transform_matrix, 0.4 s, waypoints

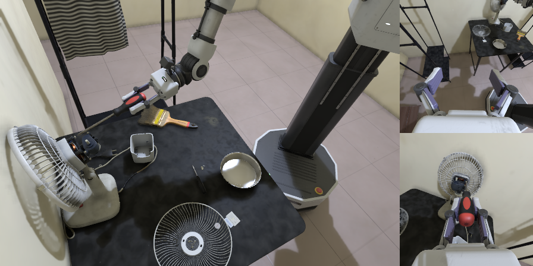R 645 -728 1051, 81 -55 -20, -48 -83 29, 25. L 546 273 1194, 51 -69 -51, -81 -58 -2, 96. Camera 1068 -445 1533, -63 -12 -77, -30 95 10
right matrix: 0.326 -0.483 0.813 0.645 0.135 -0.827 -0.546 -0.728 0.936 0.287 -0.204 1.051; gripper: 0.025
left matrix: 0.285 -0.811 0.511 0.546 -0.426 -0.585 -0.690 0.273 0.859 -0.021 -0.512 1.194; gripper: 0.096

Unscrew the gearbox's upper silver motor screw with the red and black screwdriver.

right matrix: 0.327 -0.483 0.812 0.647 0.134 -0.827 -0.546 -0.728 0.936 0.287 -0.206 1.051; gripper: 0.001
left matrix: 0.285 -0.811 0.511 0.546 -0.425 -0.585 -0.691 0.273 0.859 -0.021 -0.511 1.194
